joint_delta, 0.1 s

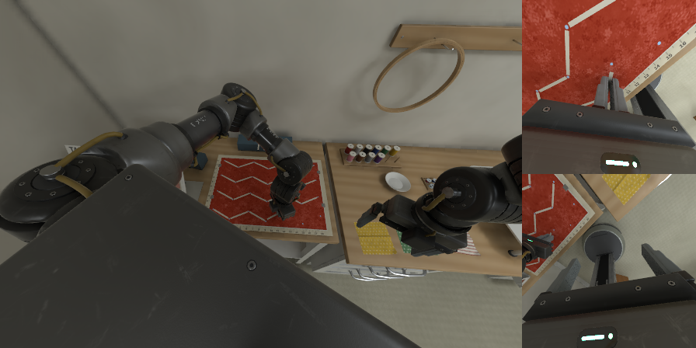R joints 107 23 -93 141 -80 12 -151, 354 -155 1108, 0 0 -100, 0 -100 0, 110. L joints 76 14 -114 112 -69 -23 151, 373 112 851, 0 0 -100, -58 -81 0, 6. Torso joints 836. Base. Head 32 56. Camera 110 37 1520, 47 30 -83, 53 -85 0

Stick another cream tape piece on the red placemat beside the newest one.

R500502500501500500499500 L498501500497502498497497
